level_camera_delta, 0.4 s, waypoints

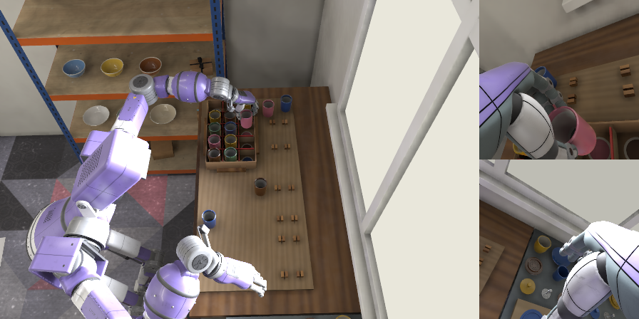R -20 1149 380, 0 100 0, 99 0 -15, 96, tips 15 -12 123, 21 106 124, 4 106 125, -13 107 122. L 3 1348 1142, 0 100 0, -87 0 -48, 44, tips 15 -16 124, 24 -75 125, 7 -75 125, -10 -43 56. Base. Camera 1506, -2 83 56, 100 2 0

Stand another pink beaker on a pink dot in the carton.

R500500500 L501524499500500500485t501479496i498510498m500511497r500500500 B500500500
